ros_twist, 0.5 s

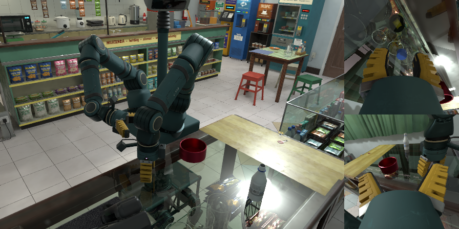R 391 324 119, -40 91 -9, 92 40 0, 87. L 451 460 25, 0 0 -100, -72 -70 0, 51. Camera 862 1005 575, -61 -66 -44, -74 67 4

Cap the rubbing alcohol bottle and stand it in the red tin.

right_twist: {linear: {x: 0.000, y: 0.000, z: 0.000}, angular: {x: 0.00, y: 0.00, z: 0.00}}
right_gripper: {position: 0.087}
left_twist: {linear: {x: 0.000, y: 0.000, z: -0.012}, angular: {x: 0.00, y: 0.00, z: -0.01}}
left_gripper: {position: 0.036}
